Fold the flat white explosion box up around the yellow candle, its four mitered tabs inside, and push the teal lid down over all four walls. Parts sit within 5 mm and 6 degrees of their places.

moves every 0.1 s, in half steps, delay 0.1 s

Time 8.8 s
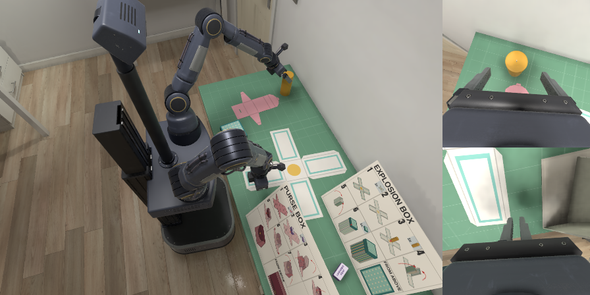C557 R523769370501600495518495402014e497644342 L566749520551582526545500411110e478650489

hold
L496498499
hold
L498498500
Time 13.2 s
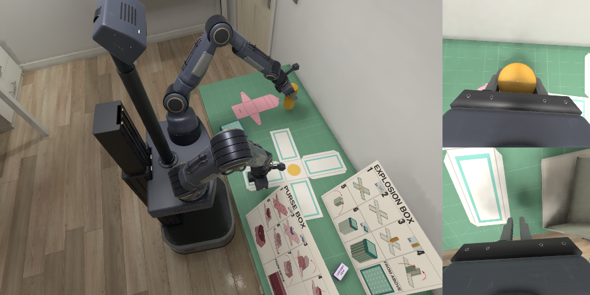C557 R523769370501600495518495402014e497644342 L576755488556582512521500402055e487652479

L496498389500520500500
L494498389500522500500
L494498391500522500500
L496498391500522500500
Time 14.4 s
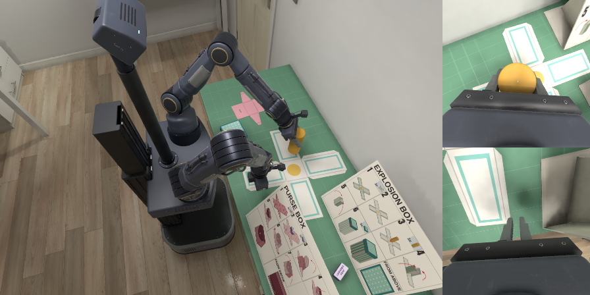C557 R523769370501600495518495402014e497644342 L573755415555582484473500404055e491651449

L495508408498518498500
L495514428498514498500
L495518450500510500500
L496516475
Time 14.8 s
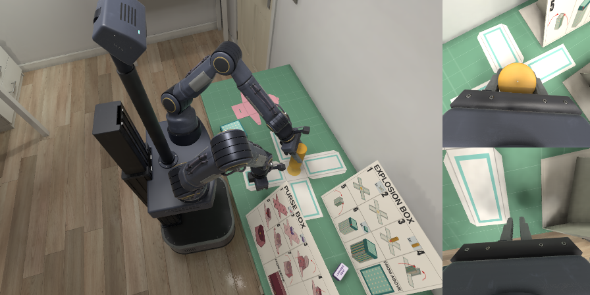C557 R523769370501600495518495402014e497644342 L573758399553582478463500407055e494655441

L498514491500502500500
L496508499
L498500502
hold
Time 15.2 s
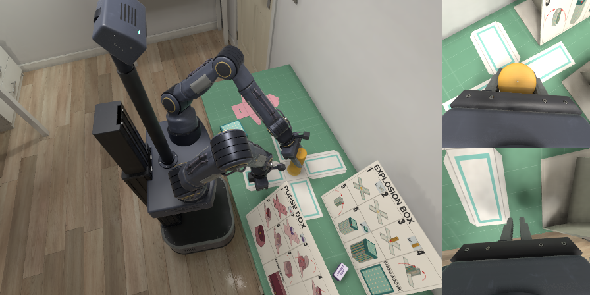C557 R523769370501600495518495402014e497644342 L573761397553582478462500408055e495656439

hold
hold
hold
L497496504
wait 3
L496504501
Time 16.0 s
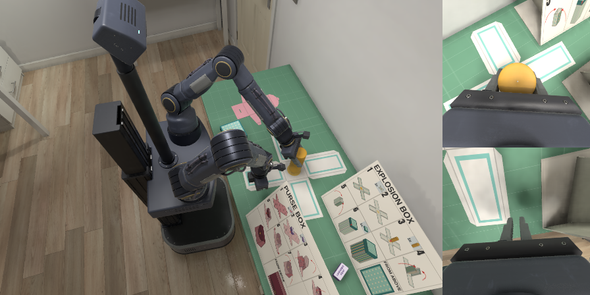C557 R523769370501600495518495402014e497644342 L573761398553582478462500408055e495656440

L496510501
L498518502
L498520500
L498516500
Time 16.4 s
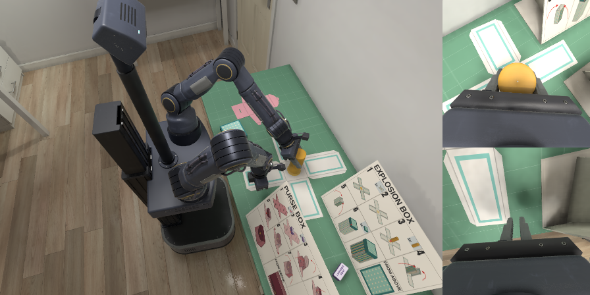C557 R523769370501600495518495402014e497644342 L573765398553582478462500408055e496658437

L496506499
L496500501
hold
L498498502
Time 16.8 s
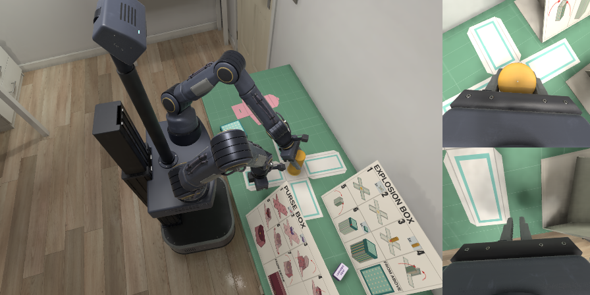C557 R523769370501600495518495402014e497644342 L573766397553582478462500408055e496659436

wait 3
L498498502500500500540
L498498502500500500540
L498498502500500500540
L498498502500500498540
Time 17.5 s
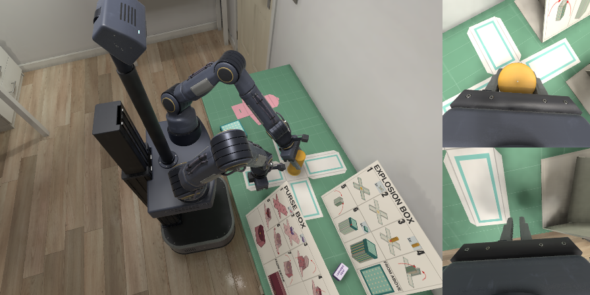C557 R523769370501600495518495402014e497644342 L573766397553582478462500408069e497659436

L498498502500500498540
L498500502500500500526
L498500502
L498498502
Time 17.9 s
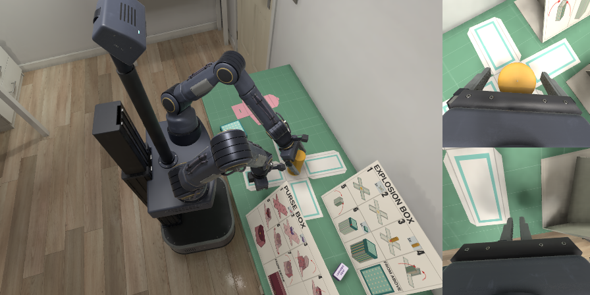C557 R523769370501600495518495402014e497644342 L573766398553582478462500408110e496659436

hold
hold
L495494503
L491488504
L482476507
